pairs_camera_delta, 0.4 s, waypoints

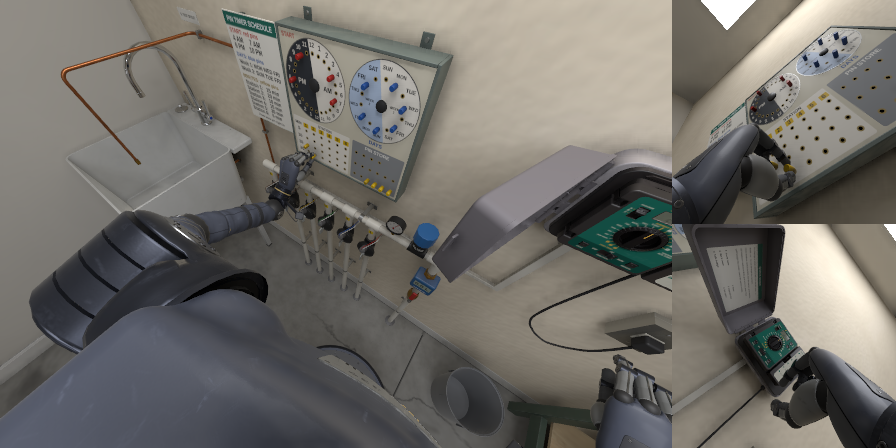R 447 234 364, 65 -38 66, -5 -89 -46, 11, tips 15 28 125, 16 64 125, 6 44 75, -10 40 66, -21 39 60. L -85 -227 775, 60 -65 46, 0 57 82, 2, tips 15 -35 124, 16 -57 125, 7 -46 63, -10 -43 56, -22 -42 51. Base. Head 36 55. Camera 1516, 0 -57 -82

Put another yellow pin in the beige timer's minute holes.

R: position x=+0 y=-1 z=+0 grip=-1 thumb thumb_x=+0 thumb_y=+1 thumb_z=-1 index index_x=+0 index_y=+0 index_z=+0 middle middle_x=+0 middle_y=-1 middle_z=+0 ring ring_x=+0 ring_y=+0 ring_z=+0 little little_x=+0 little_y=+0 little_z=+0 | L: position x=+5 y=-5 z=+4 rotation rx=+0.4 ry=+0.0 rz=-0.6 grip=-1 thumb thumb_x=+0 thumb_y=+1 thumb_z=+0 index index_x=+0 index_y=-1 index_z=+0 middle middle_x=+0 middle_y=+0 middle_z=+0 ring ring_x=+0 ring_y=+0 ring_z=+0 little little_x=+0 little_y=+0 little_z=+0 | base forward=+0 left=+0 turn_left=-0.1
